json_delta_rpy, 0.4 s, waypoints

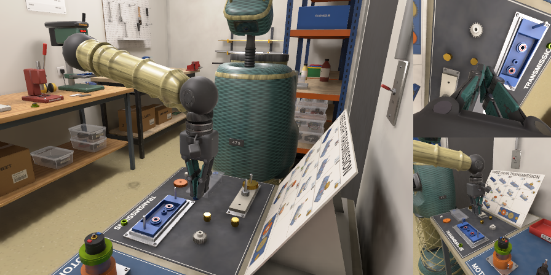R 631 26 82, 1 1 -100, -3 -100 -1, 5. Camera 1208 270 429, -88 -35 -32, -37 93 1

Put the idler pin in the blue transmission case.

{"arm": {"position": {"x": 46.5, "y": -70.8, "z": -10.2}, "rotation": {"roll": -0.3, "pitch": -0.2, "yaw": 0.0}, "grip": 0.00}}
